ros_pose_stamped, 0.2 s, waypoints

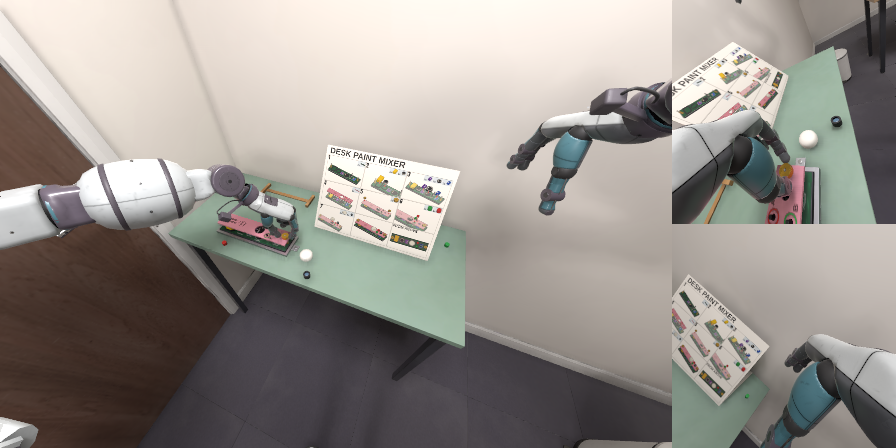R 616 -319 369, 0 0 -100, 100 0 0, 119, tips 21 -14 152, 30 130 154, 6 130 155. L 641 260 67, 2 1 -100, -31 95 0, 10, tips 16 -37 154, 29 -80 155, 9 -55 90. Base. Head 9 48. Camera 192 12 645, 67 11 -74, 16 -99 0
right_pose: {position: {x: 0.6161, y: -0.3186, z: 0.3691}, orientation: {x: 0.707, y: 0.707, z: -0.001, w: 0.001}}
right_gripper: {position: 0.1190}
right_thumb: {thumb_x: 0.0213, thumb_y: -0.0136, thumb_z: 0.1519}
right_index: {index_x: 0.0300, index_y: 0.1296, index_z: 0.1536}
right_middle: {middle_x: 0.0057, middle_y: 0.1303, middle_z: 0.1545}
left_pose: {position: {x: 0.6410, y: 0.2600, z: 0.0670}, orientation: {x: -0.159, y: 0.987, z: 0.003, w: 0.013}}
left_gripper: {position: 0.0103}
left_thumb: {thumb_x: 0.0163, thumb_y: -0.0371, thumb_z: 0.1537}
left_index: {index_x: 0.0291, index_y: -0.0805, index_z: 0.1549}
left_middle: {middle_x: 0.0087, middle_y: -0.0551, middle_z: 0.0897}
base: {forward: 0.0000, left: 0.0000, turn_left: 0.000}
head: {pan: 0.158, tilt: 0.832}

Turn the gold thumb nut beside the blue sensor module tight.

right_pose: {position: {x: 0.6160, y: -0.3186, z: 0.3690}, orientation: {x: 0.707, y: 0.707, z: -0.001, w: 0.001}}
left_pose: {position: {x: 0.6410, y: 0.2600, z: 0.0685}, orientation: {x: -0.159, y: 0.987, z: 0.003, w: 0.013}}
left_gripper: {position: 0.0124}
left_thumb: {thumb_x: 0.0206, thumb_y: -0.0347, thumb_z: 0.1536}
left_index: {index_x: 0.0235, index_y: -0.0819, index_z: 0.1553}
left_middle: {middle_x: 0.0087, middle_y: -0.0545, middle_z: 0.0931}
head: {pan: 0.156, tilt: 0.833}
